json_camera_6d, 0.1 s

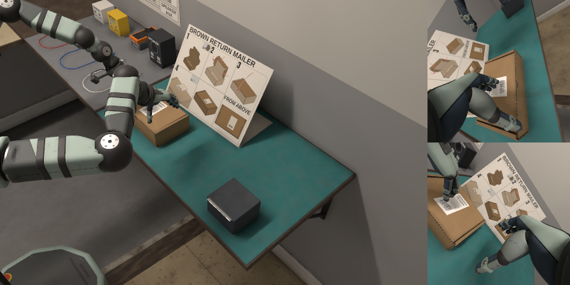R -170 -99 1245, 5 65 76, 65 -60 47, 81, tips 12 -10 103, 17 88 104, 3 90 106, -11 90 102. L -301 -151 1386, -15 67 73, -98 -20 -2, 81, tips 12 10 103, 18 -89 104, 4 -88 106, -11 -90 102. Base. Camera 1868, 1 -70 -72
{"right": {"position": [-0.170, -0.099, 1.245], "rotation": [-0.758, -0.471, 0.452, 0.651, -0.595, 0.471], "gripper": 0.081, "thumb": [0.012, -0.010, 0.103], "index": [0.017, 0.088, 0.104], "middle": [0.003, 0.090, 0.106], "ring": [-0.011, 0.090, 0.102]}, "left": {"position": [-0.301, -0.151, 1.386], "rotation": [-0.134, 0.714, -0.687, -0.979, -0.203, -0.020], "gripper": 0.081, "thumb": [0.012, 0.010, 0.103], "index": [0.018, -0.089, 0.104], "middle": [0.004, -0.088, 0.106], "ring": [-0.011, -0.090, 0.102]}, "base": [0.000, 0.000, 0.000]}

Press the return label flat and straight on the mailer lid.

{"right": {"position": [-0.170, -0.098, 1.245], "rotation": [-0.757, -0.471, 0.452, 0.651, -0.596, 0.470], "gripper": 0.081, "thumb": [0.013, -0.010, 0.104], "index": [0.017, 0.090, 0.104], "middle": [0.003, 0.090, 0.106], "ring": [-0.010, 0.090, 0.102]}, "left": {"position": [-0.312, -0.191, 1.374], "rotation": [-0.076, 0.718, -0.691, -0.992, -0.127, -0.023], "gripper": 0.081, "thumb": [0.012, 0.010, 0.103], "index": [0.018, -0.088, 0.105], "middle": [0.004, -0.089, 0.105], "ring": [-0.011, -0.090, 0.102]}, "base": [0.000, 0.000, 0.000]}
